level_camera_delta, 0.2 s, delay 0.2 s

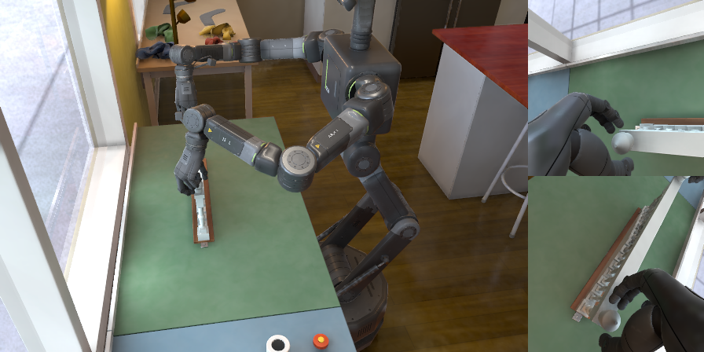R -268 859 1564, -5 93 37, 14 38 -92, 41, tips 15 19 124, 24 75 125, 6 74 125, -10 40 66, -21 40 59. L -203 859 1130, 29 92 24, 70 -38 60, 41, tips 15 -18 125, 24 -74 126, 7 -75 125, -10 -40 66, -22 -39 59. Base. Camera 1893, 0 59 80, 100 0 0

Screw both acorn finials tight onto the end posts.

R502500503499396500500t500500500i500500500m500500500r500500500l500500500 L502500499499404500499t500500500i500500500m500500500r500500500l500500500 B500500500
